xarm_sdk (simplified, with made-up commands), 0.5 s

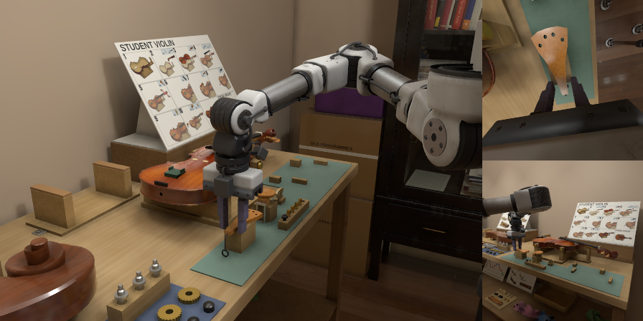R 634 18 51, 0 0 -100, -99 14 0, 32. Base. Camera 336 758 464, 33 -88 -33, -94 -35 0
arm.set_servo_cartesian([634.0, 17.6, 51.4, 179.9, 0.1, -97.9])
arm.set_gripper_position(245)
base.move(0.0, 0.0, 0.0)

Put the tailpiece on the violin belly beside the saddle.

arm.set_servo_cartesian([634.0, 17.7, 50.7, 180.0, 0.1, -97.9])
arm.set_gripper_position(0)
